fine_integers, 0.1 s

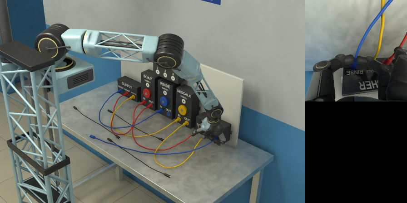R 707 -410 70, 32 17 -93, -10 98 14, 3, tips 0 -17 160, 30 112 167, 0 10 160, -30 112 167. Camera -898 -1564 1382, 62 62 -48, 71 -71 0
70661,-40970,6979,-1052,27983,2240,347,0,-1692,16029,3034,11207,16672,0,985,15991,-3034,11205,16697

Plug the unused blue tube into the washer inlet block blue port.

70960,-40999,7256,-1078,27936,2187,1347,0,-2192,15729,3034,12407,15772,0,1885,15991,-3034,12405,15697
